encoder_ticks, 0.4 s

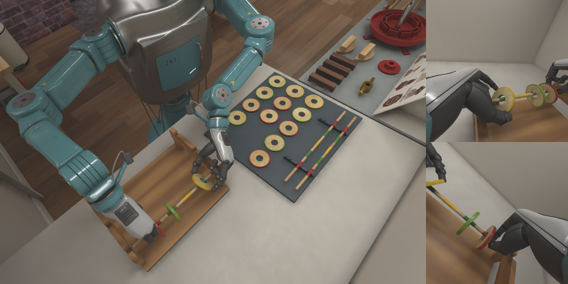R joints 112 61 -90 74 87 -60 7, 661 -426 104, 0 0 -100, 99 12 0, 0, tips 16 37 124, 16 56 125, 6 44 67. L joints 103 -8 -93 66 42 -42 123, 638 -237 105, 10 -78 -62, -99 -13 0, 41, tips 15 -8 124, 15 -84 126, 6 -43 67. Torso joints 168. Base. Camera 921 -379 742, -47 30 -83, 62 78 -7
3324,2742,1028,2893,3041,1361,2132,0,16,37,124,16,56,125,6,44,67,3223,1955,984,2793,2520,1572,3450,41,15,-8,124,15,-84,126,6,-43,67,168,0,0,2048

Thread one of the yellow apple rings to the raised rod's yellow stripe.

3323,2742,1028,2894,3041,1362,2132,0,16,42,123,17,51,124,6,44,67,3227,1954,982,2791,2532,1567,3438,26,16,-13,125,16,-80,126,6,-43,67,168,0,0,2048
